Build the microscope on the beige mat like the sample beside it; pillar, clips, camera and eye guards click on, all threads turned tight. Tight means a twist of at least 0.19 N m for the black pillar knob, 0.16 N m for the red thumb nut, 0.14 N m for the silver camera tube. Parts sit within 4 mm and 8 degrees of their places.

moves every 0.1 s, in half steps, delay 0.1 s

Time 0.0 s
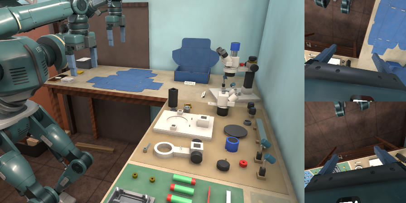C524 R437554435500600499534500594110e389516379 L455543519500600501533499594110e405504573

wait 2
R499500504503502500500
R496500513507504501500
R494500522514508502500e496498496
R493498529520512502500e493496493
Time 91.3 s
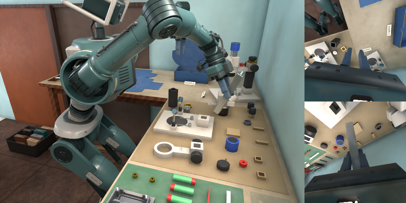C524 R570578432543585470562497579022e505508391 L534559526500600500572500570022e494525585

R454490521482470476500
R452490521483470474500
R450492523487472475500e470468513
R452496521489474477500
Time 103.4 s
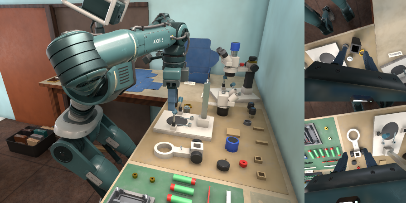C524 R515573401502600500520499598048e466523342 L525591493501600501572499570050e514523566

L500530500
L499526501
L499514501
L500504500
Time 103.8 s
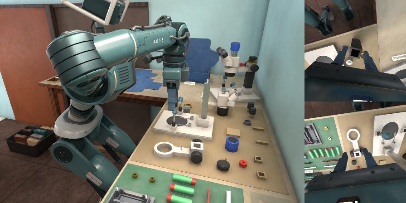C524 R515573401502600500520499598048e466523342 L524598493500600500572500569050e516526566

hold
L500500500500500500460
L500500500500502500460
L500500500500500500460
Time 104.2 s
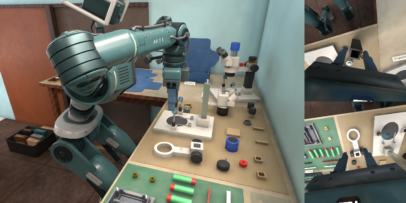C524 R515573401502600500520499598048e466523342 L525598493500600500572500569044e516526566

L500500500500500500465
hold
hold
L503476497500498500500e493482496
L504450493500496500500
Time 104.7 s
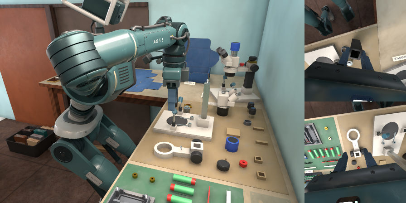C524 R515573401502600500520500598048e466523342 L524598493500600500572500569033e515525566

L510428477500492500500
L519418461500488500500
R501500499 L527416446500486500500
L531418439500482500500e508456437
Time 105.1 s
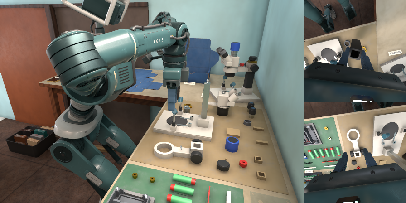C524 R515573401502600500520500598048e466523342 L528582487500600500567500574033e515517559

L532424434501480499500e506456430
L533426430501480499500e504462426
L534430426500480500500e505468422
L535434424500478500500e502474419
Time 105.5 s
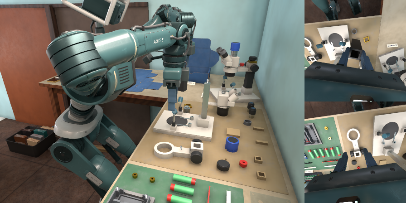C524 R515573400502600500520500598048e466523342 L535565473500600501556500583033e517509543

L537438426499478499500e501478415
L538436424499478499500e496482411
L538438424499480499500e495488407
L536442427500482500500e492494404
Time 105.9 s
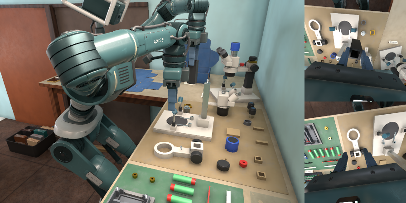C524 R515573400502600500520500598048e466523342 L542551456499600500541500591033e516505523

L531450439499486499500
L526462450499490499500
L520476459499494499500
L518488465501494499500
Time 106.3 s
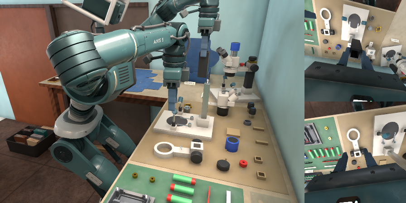C524 R515573400502600500520500598048e466523342 L548542445499600500533500594033e515505510

L514504475
L508518485500498500500
L504520493
L501516499
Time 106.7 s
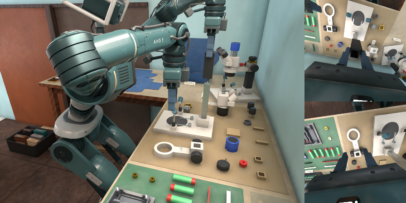C524 R515573400502600500520500598048e466523342 L551543439499600500530500595033e515509501

L500510500
L500506500
hold
hold
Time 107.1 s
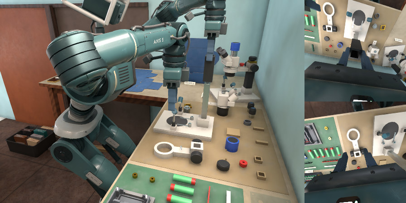C524 R515573400502600500520499598048e466523342 L551545439499600500530500595033e515509502

hold
L499506501499498499500
L499514501
L501514501
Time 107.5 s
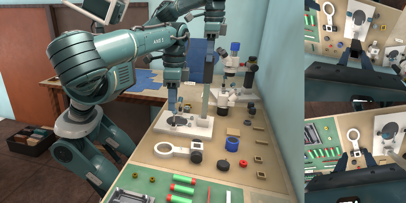C524 R515573400502600500520499598048e466523342 L551547439500600500529500596033e516509503

L501512501
L500508500
hold
hold
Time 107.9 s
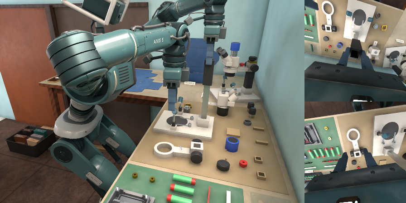C524 R515573400502600500520499598048e466523342 L551548439500600500529500596033e517510504

hold
L500506500
L500512500e499498504
L500516500e499498504
L500514500
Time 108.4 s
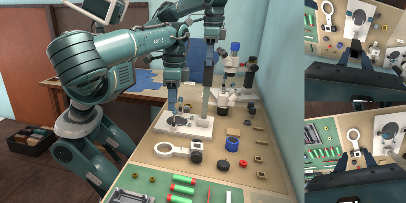C524 R515573400502600500520499598048e466523342 L551550439500600500529500596033e517510504

L500510500
hold
hold
hold
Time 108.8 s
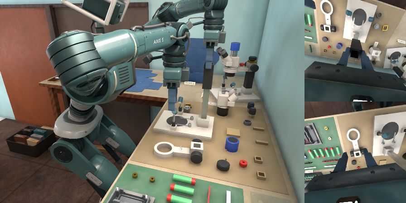C524 R515573400502600500520499598048e466523342 L551552439500600500529500596033e517510505

L500524500
L500550500
L501564501
L500566500
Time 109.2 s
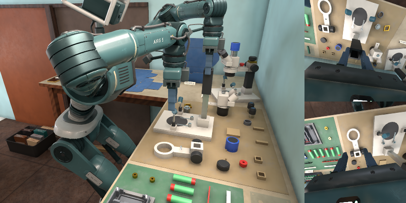C524 R515573400502600500520499598048e466523342 L551561439500600500529500596033e520513507

L500566500e513518509
L500566500e512516505
L500566500e513520504
L500564500e513522504
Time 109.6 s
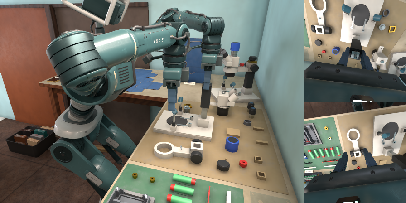C524 R515573400502600500520499598048e466523342 L551574439500600500529500596033e522516508

L500548500e510518501
L500530500e507512501
L500520500e504508501
L500514500e503504500
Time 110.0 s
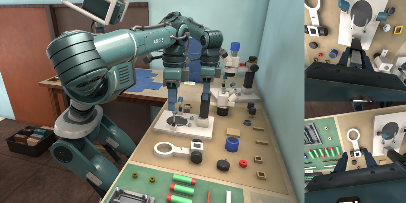C524 R515573400502600500520499598048e466523342 L551583439500600500529500596033e524520509

L500506500
L500502500
hold
hold
L500500500500500500511
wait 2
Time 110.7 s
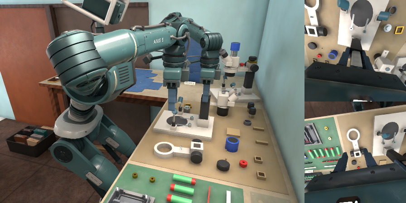C524 R515573400502600500520499598048e466523342 L551585439500600500529500596033e525520508

hold
hold
hold
R503504500 L500496500
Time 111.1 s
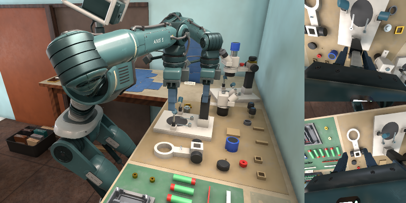C524 R515573400502600500520499598048e466523342 L551585439500600500529500596044e525520508

R514528496 L500474500
R526558491 L500448500500500500504
R536580487 L501434499
R543590485 L500430500e483474495
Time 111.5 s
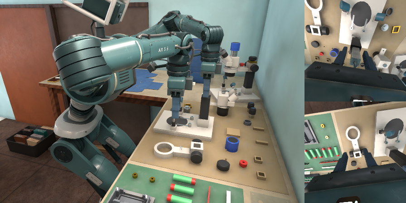C524 R521584399501600500520500598048e470526342 L551575439500600500529500596048e523517509

R538592488e533536500 L500426500500496500500e478470494
R528584490e530542497 L503428505500492500500e483474495
R517562493e520540496 L520448523500490500500e492484509
R508540497e510524498 L536472543500490500500
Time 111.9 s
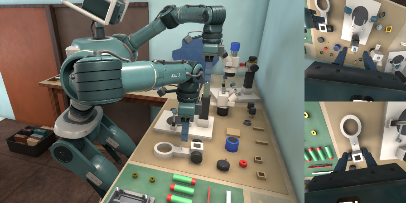C524 R527600397501600500520500598048e475532342 L552562440500600500526500597048e520513508

R504524501e506512500 L550490564500488500500
R500516500 L559498575500486500500
R500510500 L563508580501484501500
R500508500 L564514581501484501500
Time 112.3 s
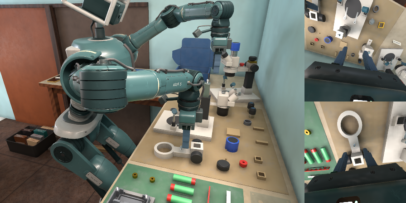C524 R527605397502600500520499598048e477536341 L563560454500600499516501599048e521513515

L565526580500484500500e514516542
L561538576500484500500e512518538
L552540562501488499500
L540540549501492499500
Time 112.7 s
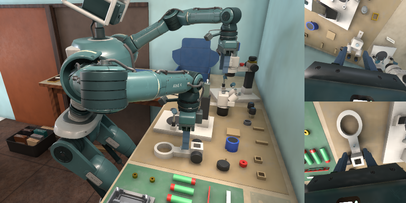C524 R527606397502600500520499598048e477536341 L576566471499600500504500600048e524516524

L527532532500494500500
L518524522500496500500
L511514512
L505508507
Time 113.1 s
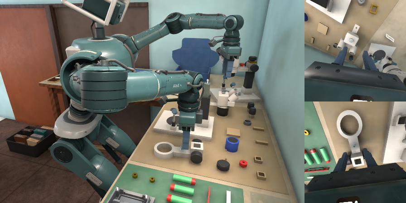C524 R528606397502600500520499598048e477536341 L582573478499600500500500600048e527521529

L502504504500498500500
L503504503
hold
hold
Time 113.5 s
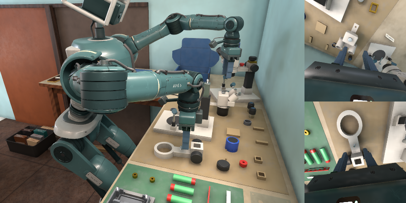C524 R528606397502600500520499598048e477536341 L582574479499600500499500600048e527522529

hold
R499520501
R499538501
R497542500 L500500500
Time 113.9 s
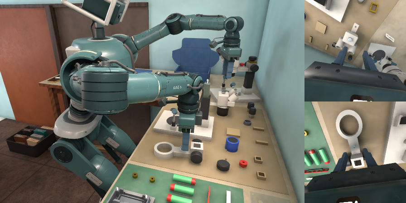C524 R527610397502600500520499598048e478537342 L582574479499600500500500600048e527522529

R499536499
R500530500e505522497
R500524500e506520500
R500516500e504510501
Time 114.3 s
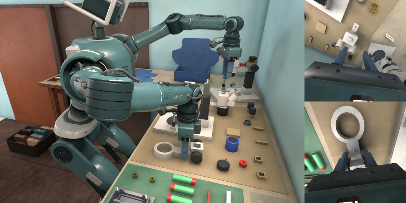C524 R527617397502600501520499598048e479541341 L582574479499600500500500600048e527522529

Re501502501
R500498500500500500500
R500498500500500500460
R500500500500500500460
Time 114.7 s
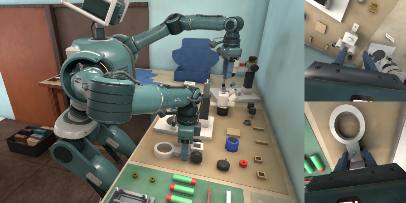C524 R527618397502600500520499598042e480542341 L582574479499600500500500600048e527522529

R500500500500500500460
R500500500500500500467
hold
hold
R500476500
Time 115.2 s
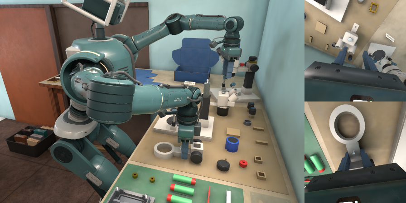C524 R527618397502600500520499598032e480542341 L582574479499600500500500600048e527522529

R502450504
R505422512500502500500
R507404522
R509396526500504500500
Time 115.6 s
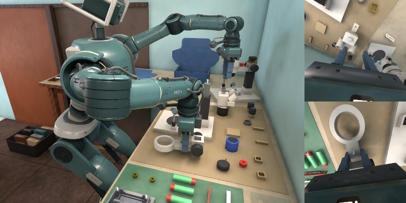C524 R528606399501600501521499598032e479537342 L582574479499600500500500600048e527522529

R510396528500504500500
R510396528500504500500e513450522
R510398528500504500500e513450525
R510398528499504499500e511452526
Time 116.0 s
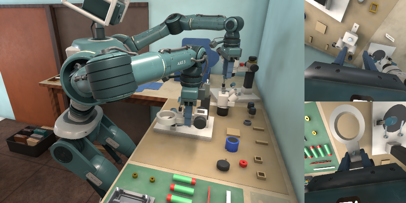C524 R529583405501600500524499597032e481527347 L582573479499600500500500600048e527521529

R512400529499506499500e513454530
R517412547500506500500e524450543
R522434565500504500500e537452555
R529460585500504500500e549460565
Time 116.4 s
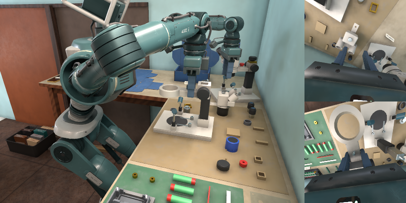C524 R532565412501600500527499596032e484519353 L582574479499600500500500600048e527522529

R534484594501504499500e554468572
R532496590501504499500e551476572
R527496581e542482567
R521496564500502500500
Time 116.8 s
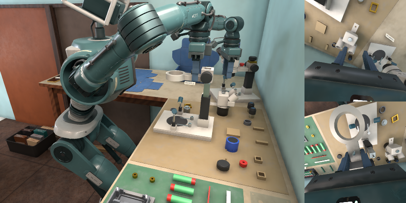C524 R538560433501600500530499595032e497511372 L582574479499600500500500600048e527522529

R517500547
R511508526
R506516514
R503516505
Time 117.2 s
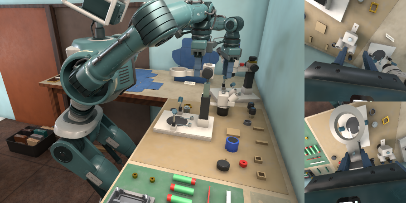C524 R541561442501600500531500595032e501511377 L582574479499600500500500600048e527522529

R499512501
R499506499
R500502500
R500500500
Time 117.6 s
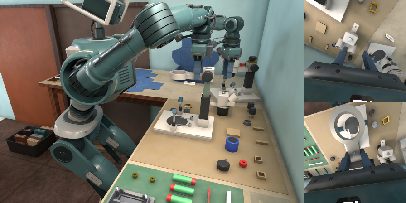C524 R542564442501600500531499595032e502512378 L582574479499600500500500600048e527522529

hold
hold
R500504500
R500508500500500497500
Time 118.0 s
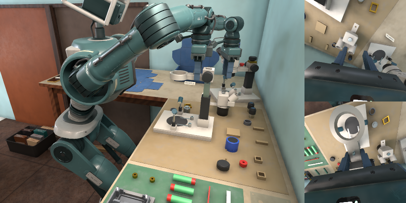C524 R542564442501600500531499595032e502512378 L582574479499600500500500600048e527522529

R500510500
R499508499
R500508500
R500508500
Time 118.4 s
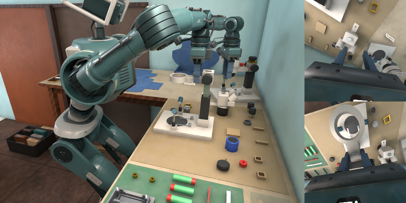C524 R542567442502600501531499595032e503513377 L582574479499600500500500600048e527522529

hold
hold
hold
R500506500
R500518500
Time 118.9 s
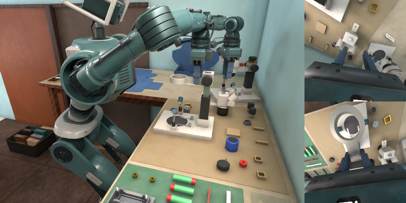C524 R542568442502600500531499595032e503513377 L582574479499600500500500600048e527522529

R500530500
R500536500e504508498
R500536500e504508498
R500534500e507510498
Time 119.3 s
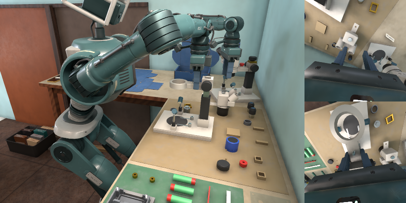C524 R542574442502600501531499595032e504515376 L582574479499600500500500600048e527522529

R500524500e504508498
R500514500e503504500
hold
R500500500
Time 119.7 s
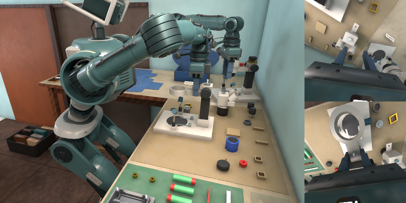C524 R542580442502600501531499595032e505517376 L582574479499600500500500600048e527522529

hold
hold
R500500500500502500510
hold
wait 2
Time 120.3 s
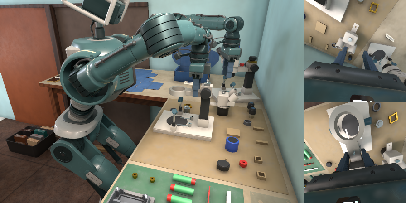C524 R542580442502600500532499595041e505517376 L582574479499600500500500600048e527522529

R500488500 L488508505
R500464500 L464522513
R498446493500494500512 L440536522
R496444478500484500500 L425548527e480486568
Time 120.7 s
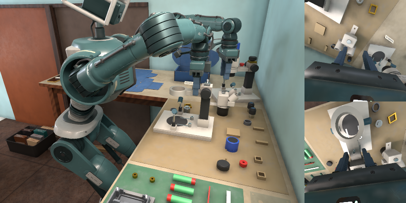C524 R542577442502600501532499595042e504516376 L579576480500600500500500600048e526521533

R493458454500470500500 L418554529
R488476433501458501500e467508447 L415554529
R485490417499448501500 L415554529
R485496406499438501500 L414554530
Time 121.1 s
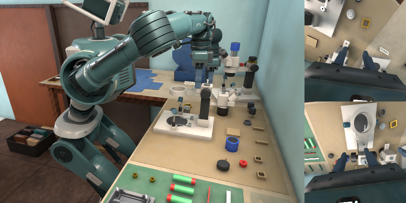C524 R540568433502600501511499599054e499516369 L562587486500600500499500600048e522519548

R483504399499430501500 L424556526
R483510399500428500500 L442556520
R485516406500436500500e449536443 L462550512e499508510
R487518419497448500500 L481540507
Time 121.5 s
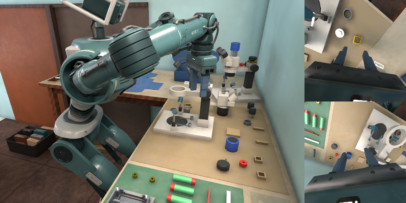C524 R537568412502600501463500593054e489524353 L546599491501600500500500600048e519521557

R488516438497462500500 L493528502
R493514459499476501500 L499518501
R497510473500486500500 L500510500
R498508485500492500500 L500508500
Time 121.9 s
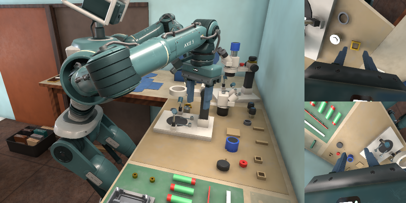C524 R535572398501600500437501578054e481530345 L544606492500600500500500600048e520523557

R498506490
R500504494500498500500
R500502494
R500500497
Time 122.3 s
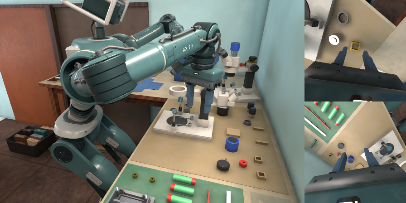C524 R535573395502600501434501575054e479532344 L544607492500600500500500600048e520523557

hold
hold
L500518500
L500536500
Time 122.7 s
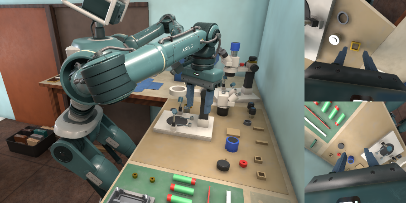C524 R535573395502600501434501575054e479532344 L544608492500600500500500600048e520524557

L500542500
L500534500
L500530500
L500526500
